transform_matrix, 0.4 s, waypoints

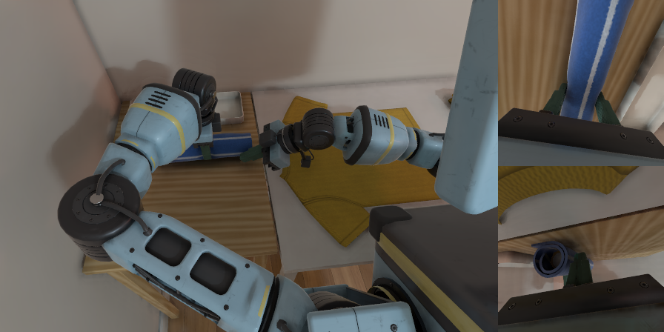R 524 321 37, 19 77 -61, -98 15 -13, 0. L 569 421 40, 11 0 -99, 99 0 11, 51. Base. Camera 68 358 612, 59 -6 -80, -10 -99 0
right matrix: 0.009 -0.981 0.194 0.524 -0.627 0.145 0.766 0.321 -0.779 -0.129 -0.613 0.037; gripper: 0.000
left matrix: -0.003 0.994 0.108 0.569 1.000 0.003 0.000 0.421 0.000 0.108 -0.994 0.040; gripper: 0.051
base: 0.000 0.000 0.000

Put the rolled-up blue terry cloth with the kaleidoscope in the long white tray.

right matrix: 0.010 -0.981 0.194 0.523 -0.627 0.145 0.766 0.321 -0.779 -0.129 -0.613 0.037
left matrix: -0.001 0.937 -0.349 0.569 1.000 0.003 0.004 0.421 0.005 -0.349 -0.937 0.040; gripper: 0.040
